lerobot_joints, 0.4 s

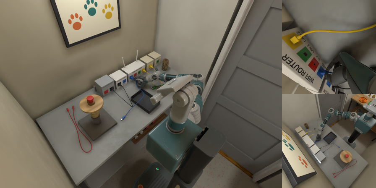R joints 68 69 -85 86 -80 22 -23, 671 -332 43, 89 45 0, 1 -2 -100, 0, tips 15 34 124, 17 54 123, 6 44 71, -10 41 61, -21 39 55. Torso joints 612. Base. Camera -103 376 961, 48 -49 -73, -70 -71 2
{"j1.pos": 67.8, "j2.pos": 68.9, "j3.pos": -84.8, "j4.pos": 86.0, "j5.pos": -79.8, "j6.pos": 22.4, "j7.pos": -22.6, "grip.pos": 0, "thumb_x.pos": 14.5, "thumb_y.pos": 34.3, "thumb_z.pos": 123.8, "index_x.pos": 17.0, "index_y.pos": 54.1, "index_z.pos": 123.3, "middle_x.pos": 6.3, "middle_y.pos": 43.8, "middle_z.pos": 70.8, "ring_x.pos": -9.9, "ring_y.pos": 41.3, "ring_z.pos": 60.7, "little_x.pos": -21.4, "little_y.pos": 39.2, "little_z.pos": 55.4, "t1.pos": 612.0, "forward.pos": 0.0, "left.pos": 0.0, "turn_left.pos": 0.0}

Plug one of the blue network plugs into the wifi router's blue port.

{"j1.pos": 65.5, "j2.pos": 68.1, "j3.pos": -78.2, "j4.pos": 80.0, "j5.pos": -64.0, "j6.pos": 33.4, "j7.pos": -42.7, "grip.pos": 16, "thumb_x.pos": 15.1, "thumb_y.pos": 26.2, "thumb_z.pos": 124.1, "index_x.pos": 15.1, "index_y.pos": 68.6, "index_z.pos": 125.0, "middle_x.pos": 6.3, "middle_y.pos": 43.8, "middle_z.pos": 72.8, "ring_x.pos": -9.9, "ring_y.pos": 40.6, "ring_z.pos": 63.9, "little_x.pos": -20.9, "little_y.pos": 39.1, "little_z.pos": 59.1, "t1.pos": 611.9, "forward.pos": 0.0, "left.pos": 0.0, "turn_left.pos": 0.0}
